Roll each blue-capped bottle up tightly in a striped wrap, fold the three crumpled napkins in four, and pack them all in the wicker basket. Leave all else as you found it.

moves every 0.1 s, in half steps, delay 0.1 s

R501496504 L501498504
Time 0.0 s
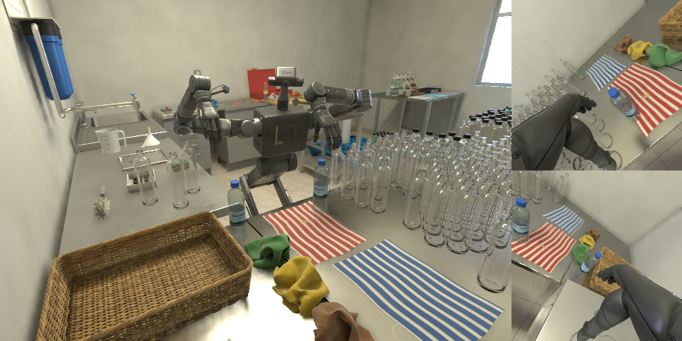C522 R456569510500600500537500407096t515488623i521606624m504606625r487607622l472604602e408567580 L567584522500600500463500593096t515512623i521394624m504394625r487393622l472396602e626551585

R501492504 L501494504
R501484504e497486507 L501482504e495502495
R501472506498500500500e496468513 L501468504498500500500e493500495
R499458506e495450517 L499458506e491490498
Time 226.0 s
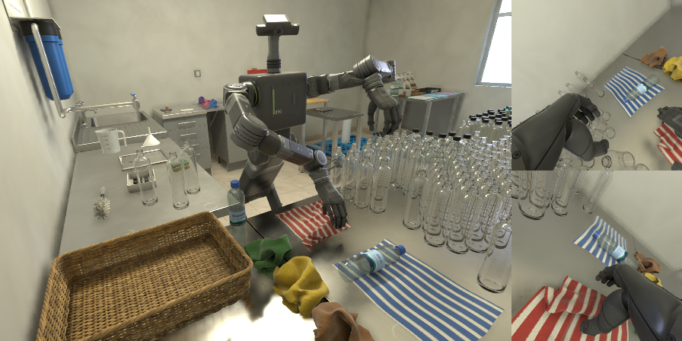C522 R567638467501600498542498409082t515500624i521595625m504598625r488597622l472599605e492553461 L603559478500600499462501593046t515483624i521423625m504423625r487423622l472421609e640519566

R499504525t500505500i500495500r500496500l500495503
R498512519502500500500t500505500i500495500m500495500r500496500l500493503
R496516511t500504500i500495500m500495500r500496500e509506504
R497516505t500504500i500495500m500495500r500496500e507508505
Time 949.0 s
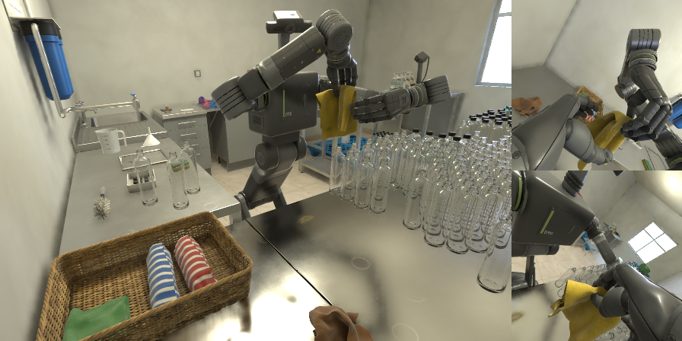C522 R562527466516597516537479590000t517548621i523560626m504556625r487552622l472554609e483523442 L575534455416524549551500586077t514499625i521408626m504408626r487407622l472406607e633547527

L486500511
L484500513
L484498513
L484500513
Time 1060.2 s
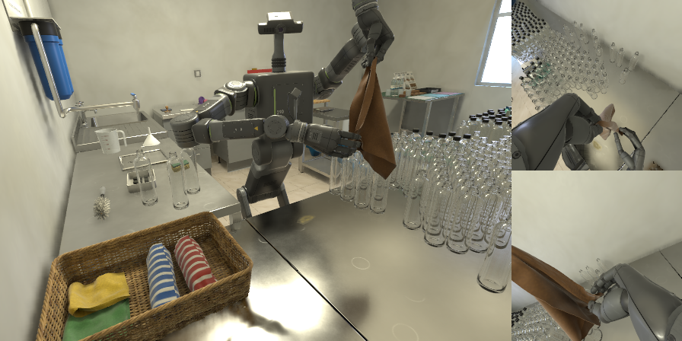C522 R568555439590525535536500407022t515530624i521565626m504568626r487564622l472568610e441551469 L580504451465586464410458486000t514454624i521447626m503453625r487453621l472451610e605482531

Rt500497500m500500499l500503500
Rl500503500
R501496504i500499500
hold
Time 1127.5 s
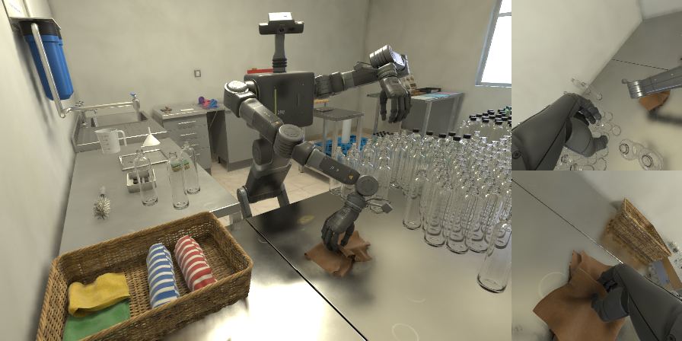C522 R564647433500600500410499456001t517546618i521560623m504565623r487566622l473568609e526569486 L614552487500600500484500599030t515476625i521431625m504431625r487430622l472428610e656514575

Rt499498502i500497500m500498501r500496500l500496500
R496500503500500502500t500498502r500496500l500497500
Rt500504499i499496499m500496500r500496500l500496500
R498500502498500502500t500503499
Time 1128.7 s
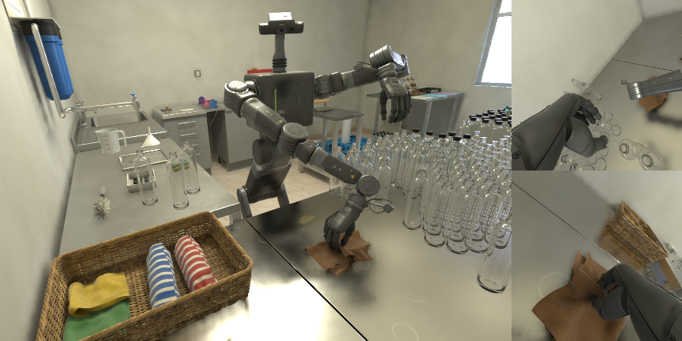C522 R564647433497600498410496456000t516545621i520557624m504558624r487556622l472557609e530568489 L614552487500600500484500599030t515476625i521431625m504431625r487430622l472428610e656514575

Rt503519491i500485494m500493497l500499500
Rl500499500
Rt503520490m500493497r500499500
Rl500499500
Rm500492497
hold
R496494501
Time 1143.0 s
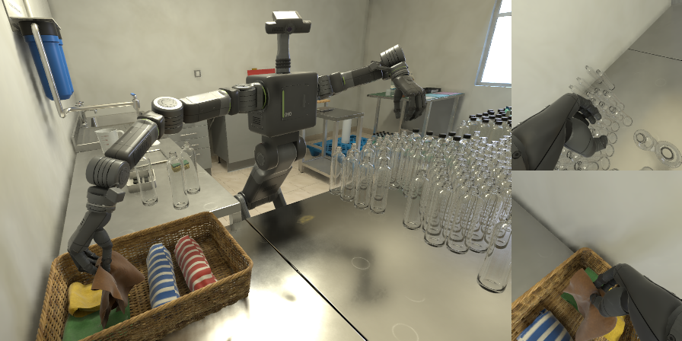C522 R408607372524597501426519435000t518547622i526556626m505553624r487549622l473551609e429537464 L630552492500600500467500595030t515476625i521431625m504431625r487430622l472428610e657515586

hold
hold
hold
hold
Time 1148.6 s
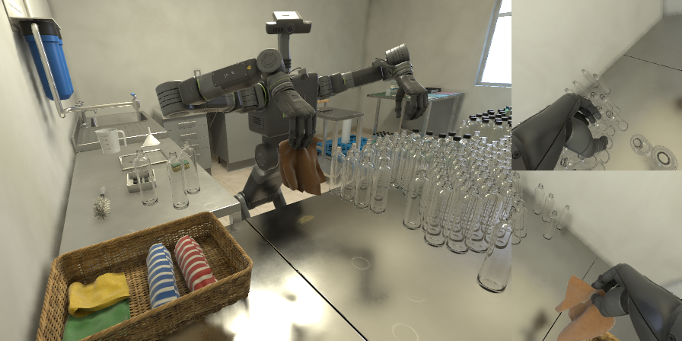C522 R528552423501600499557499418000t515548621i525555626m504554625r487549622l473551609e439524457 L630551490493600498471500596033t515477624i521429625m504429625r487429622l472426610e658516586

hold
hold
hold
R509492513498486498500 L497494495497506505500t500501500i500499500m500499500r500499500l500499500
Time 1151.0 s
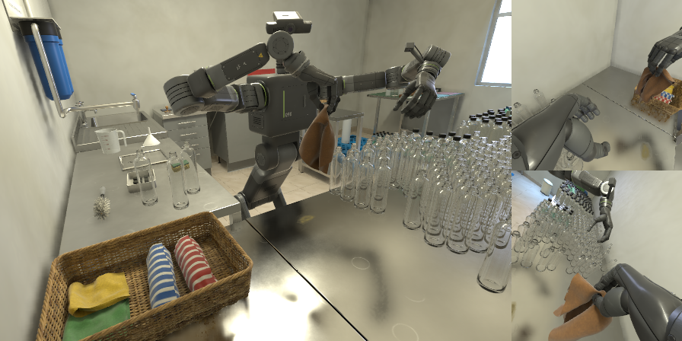C522 R549536449514599496598487512000t513548621i521555626m503555625r487549622l473551609e447521452 L617541472439579505507500600054t515488624i521419625m504419625r488418622l472416609e657526569

R514486530500466498500i495484493 L479490486504512520500i500498500m500498500r500498500l500498500
R514486530499468496500 L478488484502510520500t500502500i500497500m500498500r500498500
R514486530499468496500 L476490484504510520500t500502500m500498500r500498500l501498500
R514486528499466496500e530496488 L476490484504512520500t500502500i500498500m500497500r500497500l501500501
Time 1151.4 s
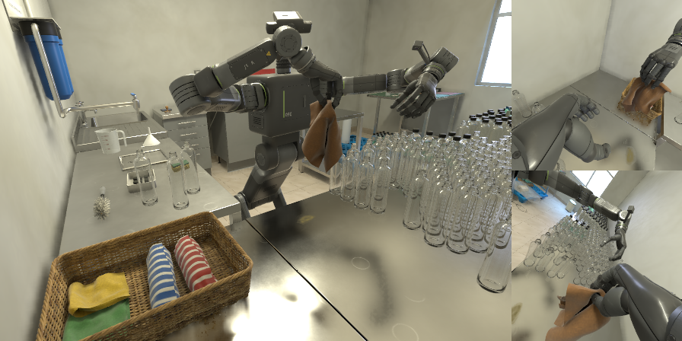C522 R552534455516599499593485535000t515548621i526553625m504555626r487549622l473551609e452521449 L612539469429570512515499599059t515490624i521416625m504416625r487416622l472414609e656529562

R514486528500466498500i494485493e534494487 L474490485504512522500t500502500i500498500l500498500
R513486526502466498500e533492489 L474490485504512522500t500503500i500498500m500498500r500498500l500498500
R514488528502466498500e534494489 L474492485504512522500i500498500m500498500r500498500l500498499
R512490528502468498500e536498489 L474492485504512520500t500503500i500498500m500498500r500498500l500497499
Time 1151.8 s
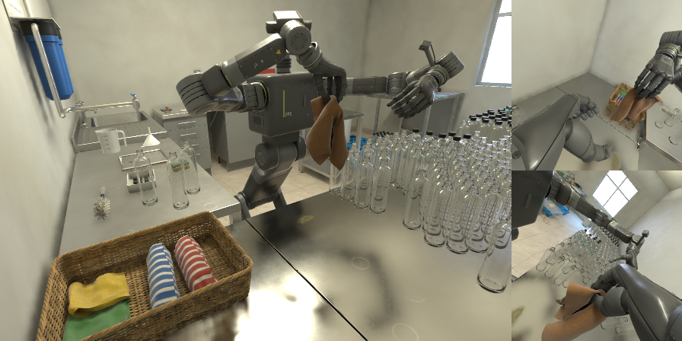C522 R555531460518598503582483555000t514549621i524553625m504555626r487549622l473551609e459520447 L607537466421558520524499597064t515493625i521414625m504413625r487413622l473412610e653531555

R512488528502468498500 L473490485506512521500i500497500m500497500r500497500l500497499
R509490527502466498500 L471492488506512521500t500502500e477532456
R511490526500466498500 L471490488506512521500t500503500i499497500m500497500r500497500l500498499e474534454
R511490526502466498500 L473492485506512521500e470534455
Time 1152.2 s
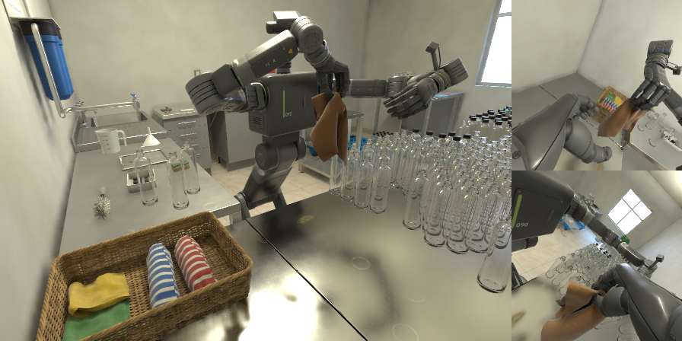C522 R557529465518598508566481572000t514549621i524553625m503556626r487549622l473551609e466520445 L601535463416546529532499595070t515495625i522410625m504410625r487410622l472408608e649536546

R509490527502466498500 L473490487506512521500t500503500i500498500m500498500r500498500l500498499e470524455
R509490523502470498500 L473492489508512519500l500499500e467528460
R507492523502472498500 L474494491507510517500i500499500m500499500r500499500e470526461
R506494519502478500500 L478496492505508513500l500499500e474522471
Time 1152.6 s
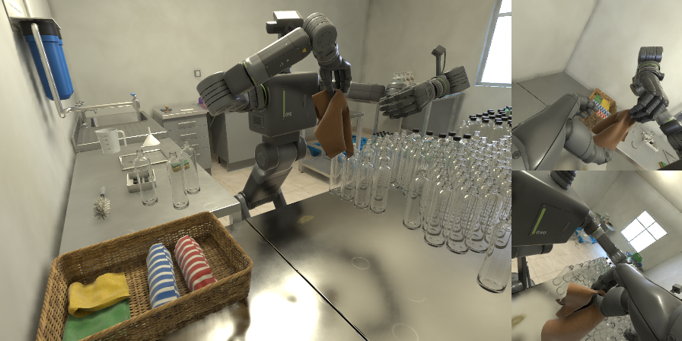C522 R559528470517598513548480585000t513549621i524553625m503556626r487549622l473551609e474520443 L596533460413532538540500592076t515499625i521408625m504408625r487407622l472406607e644541538

R505496513500484500500 L485494497502506510500
R502496508500492500500 L492496500501504506500
hold
hold
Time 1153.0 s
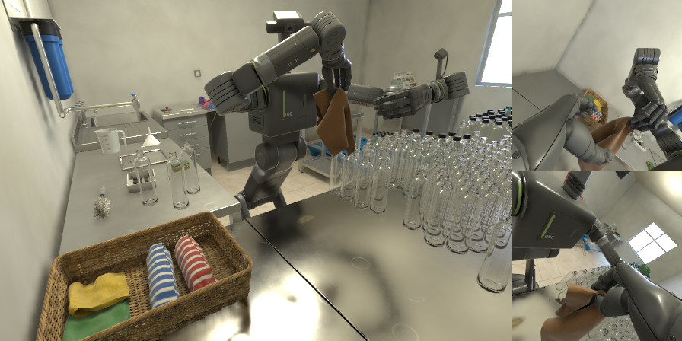C522 R560527472516597516537479590000t513549621i524553625m503556626r487549622l473551609e479520442 L593533459413524543544500590076t515499625i521408625m504408625r487407622l472406607e640545534

hold
hold
hold
hold
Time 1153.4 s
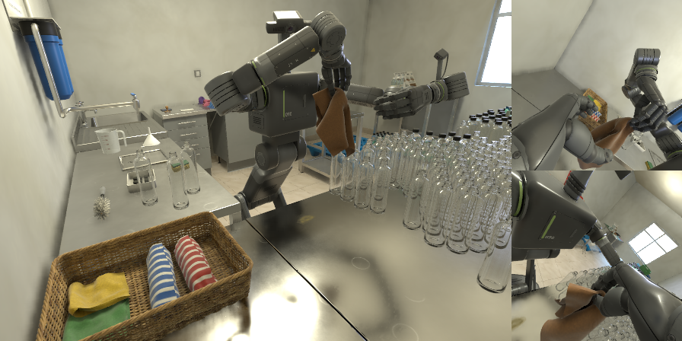C522 R560527472516597516537479590000t513549621i524553625m503556626r487549622l473551609e479520442 L592533459413524543545500589076t515499625i521408625m504408625r487407622l472406607e640545534

hold
hold
R501498504
hold
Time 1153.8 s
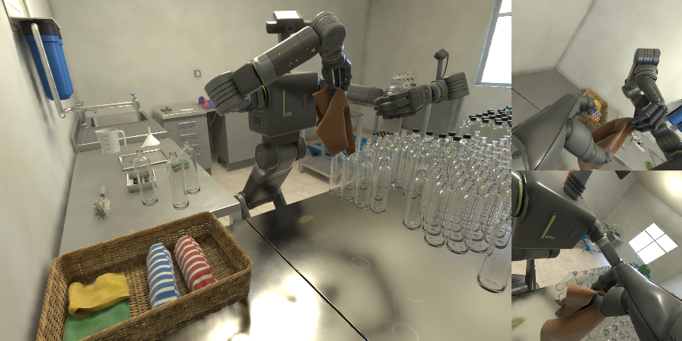C522 R560527472516597516537479590000t513549621i524553625m503556626r487549622l473551609e479520442 L592533459413524543545500590076t515499625i521408625m504408625r487407622l472406607e640545534

hold
hold
hold
hold
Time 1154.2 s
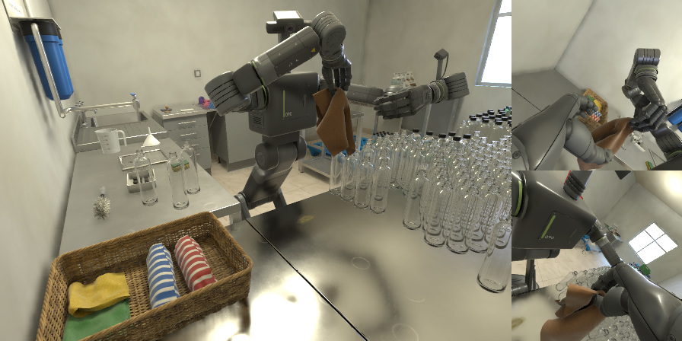C522 R560527472516597516537479590000t513549621i524553625m503556626r487549622l473551609e479520442 L592533459413524543545500590076t515499625i521408625m504408625r487407622l472406607e640545534

hold
R496496501498504500500 L501498504500498500500
R493496497498510500500 L505500503500496500500t500498500i500501500m500501500r500501500l500501500
R490494492498518502500 L507502503500494500500t500496500i500502500
R488494490500524502500 L507504503500494500500t500499500m500502500l500502501
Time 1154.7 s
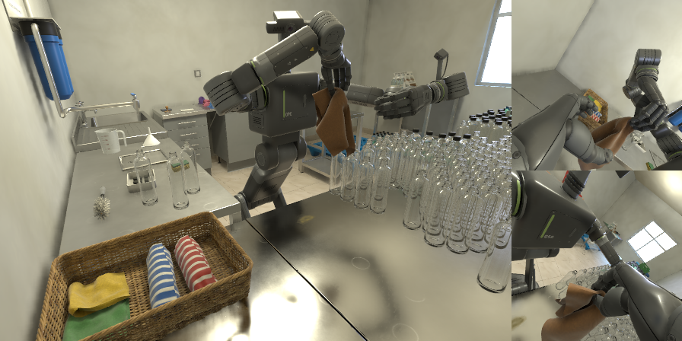C522 R559527472516598515540480589000t513549621i524553625m503556626r487549622l473551609e477520442 L593533458413524542543500590076t515499625i521408625m504408625r487407622l473407608e640545534

R483492487500528502500 L509506504500492500500t500497500i500502500r500502500
R481494487498530502500 L511506504500490500500t500490500i500506500m500504500r500504500l499500500
R483492485498532502500 L511506502500490500500t500499500i500501500m500501500
R483494487498532502500 L509506502500490500500t500493500i500505500m500503500r500503500l500502500
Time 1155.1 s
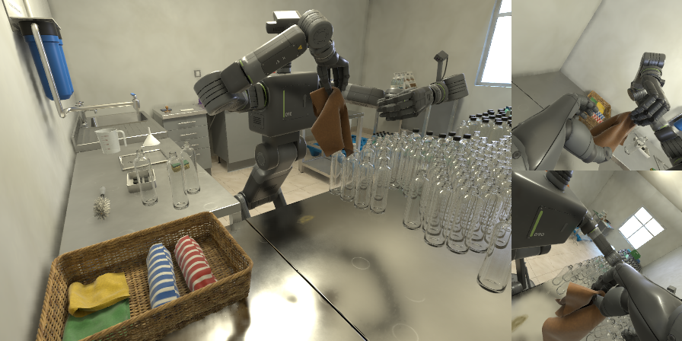C522 R556526468517598512556481581000t513549621i524553625m503556626r487549622l473551609e470519444 L595534458410524537538500592068t515494625i521411625m504410625r487410622l472409609e642546537

R483492485500532502500 L509506502500490500500t500502500i500501500r500502500l500501500
R485492485498532502500 L509506502500490500500t500499500i500502500m500503500r500502500l500502500
R485492485499532504500e464490513 L509506502500490500500t500499500i500502500m500501500r500502500
R485492487499532504500e464486515 L507506503500490500500t500492500i500504500m500502500r500503500l500503500
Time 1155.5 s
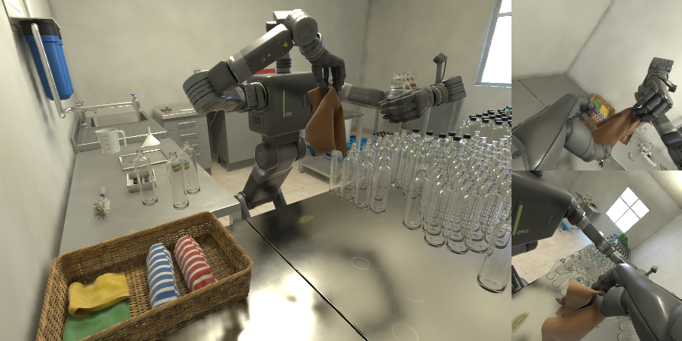C522 R553525465517598507573482566000t513549621i524553625m503556626r487549622l473551609e462519446 L596536458408524531532500595062t515491625i521415625m504413625r487413622l472412609e644548540

R485494487501532504500 L505506503500490500500t500500499i500501500m500501500r500503500
R487494486500532502500 L503506504500490500500t500493499i500505500m500504500r500504500l500503500
R487494486500532502500 L505506503500488500500t500501500i500501500m500502500r500502500
R489492488500532502500 L503504504498488500500t500497500i500502500r500503500l500502500
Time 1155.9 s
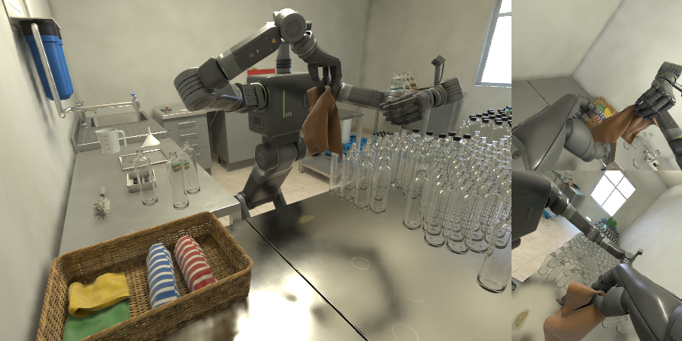C522 R550524461516599504586484548000t513549621i524554625m503556626r487549622l473551609e456517449 L597537458406524525525500597055t515487624i521418625m504415625r487417622l472415609e646550544

R489492488501532504500 L503504504498490500500t500492500i500504500m500503500
R491494487499532504500 L501504504500490500500t500501500i501500500m500501500r500502500l500502500
R491494487501532504500 L501504504500490500500t500497500i500503500m500502500
R492494489500532502500 L499504504500490500500t500503500i500501500m500503500r500502500l500502500
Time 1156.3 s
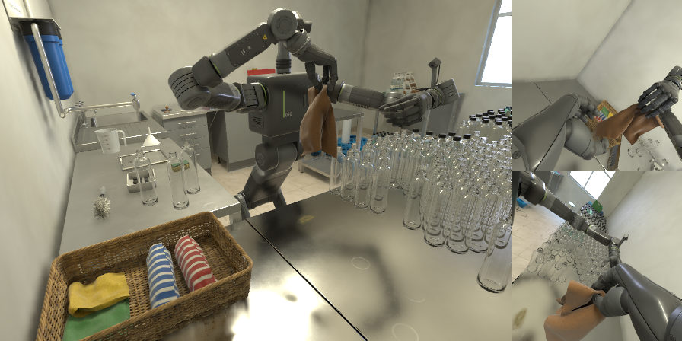C522 R548523458514599501595486528000t514549621i524554625m503556626r487549622l473551609e452516451 L598539457405524517518500598047t515481624i521421625m504418625r488419622l472418609e648552548

R492494489500532502500 L497504505500490500500i500501500
R491494487501532504500 L497504505500488500500t500501500i500501500r500502500l500502500
R493494487501532504500 L495504505500488500500m500502500l500501500e510500520
R494494489501532504500 L495504503500490500500t500499500m500503500r500502500l500501500
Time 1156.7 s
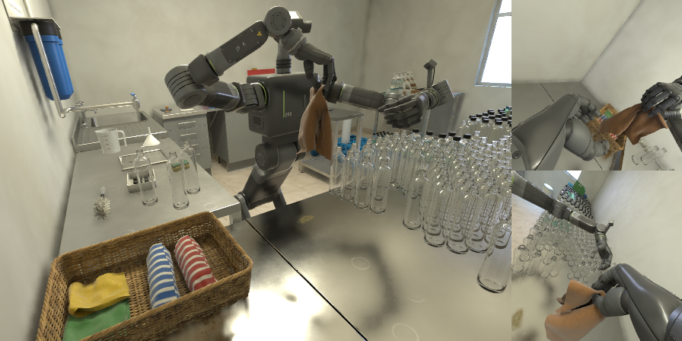C522 R546522455512599499599488505000t514549621i524554625m503556626r487549622l473551609e449515452 L597540457404524510510500599047t515484624i521422625m504421625r488421622l472420609e650553551

R494494489500532502500 L495504503500490500500t500496500i500502500m500501500l500501500
R492494489500532502500e491488508 L492504502500490500500t500498500m500502500r500502500l500502500
R492494489500532502500e495486507 L491504504500490500500t500497500i500502500
R494494489501532504500e497486505 L491504504500490500500t500493499i500504499m500503499r500502500l500502500
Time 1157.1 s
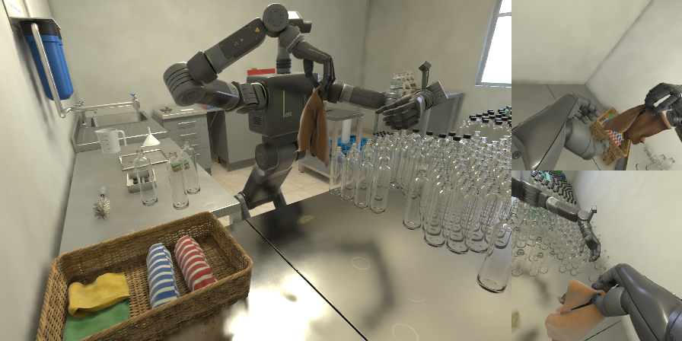C522 R545522452510599497598490483000t514549621i524554625m503556626r487549622l473551609e448513453 L596541457403524503503500600043t515481624i521424625m504423625r488423622l472421609e651553555

R496494489501532504500 L490504502500490500500t500499500i500501500m500501500
R496494489501530504500 L490504502500490500500
R496494491500530502500 L488504502500490500500i500499500m500501500l500501500
R494494491502532502500 L486502503500488500500t500501500i500501500m500502500r500501500l500502500
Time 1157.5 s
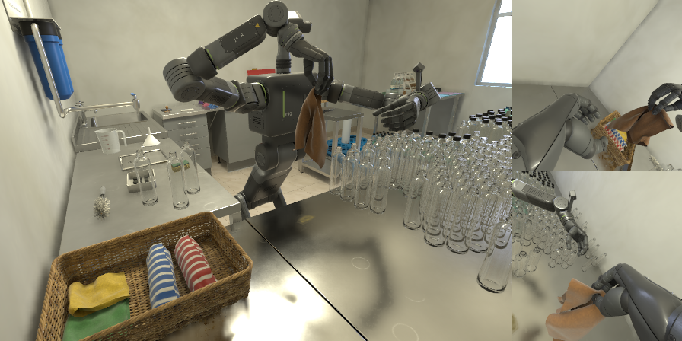C522 R543521449507600496592492462000t514549621i524554626m503556626r487549622l473551609e448511454 L594542457403524496496500600038t515479624i521426625m504425625r488425622l472423609e652553557

R494496493502532502500 L486502501500490500500t500496500i500502500m500501500
R496496491500532502500 L486502503498490500500t500499500m500502500r500502500
R496494491500532502500 L484502501500490500500t500496500i500502500
R498494490503532504500 L484502503500490500500t500500501m500502500r500502500l500501500
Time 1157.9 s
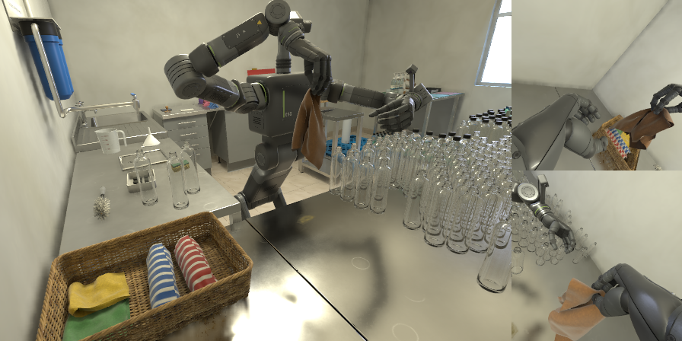C522 R542521446505600496582494443000t514549621i524554626m503556626r487549622l473551609e449508454 L591543456404524489489500599036t515478624i521428625m504427625r488426622l472425609e653552560

R498496492503532504500 L484500501500490500500t500497500i500502500
R498496492500532502500e515476503 L482502502500490500500t500500499i501500500m500499500r500502500l500502500
R499496494500532502500 L482500502500490500500t500500499i500501500m500501500
R497496495502532502500 L482500504500492500500i500499500m500499500l500502500
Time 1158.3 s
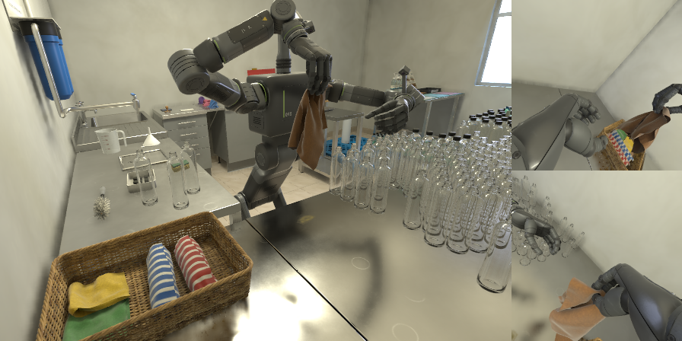C522 R542520444503600497567496426000t514549621i524554626m503556626r487549622l473551609e452505454 L588544456405524483482500598032t515476624i521429625m504428625r488428622l472426609e654550561

R499496494502532502500 L480500504500492500500t500496500i500502500m500501500
R500496492502532502500 L480502502500492500500t500500501m500502500r500501500e506464501
R501496494502530502500 L482500502498490500500t500498500i500502500m500501500e507460503
R501496496502526502500 L484500503498492500500t501493498i500505499m500503499l500501500e504460499
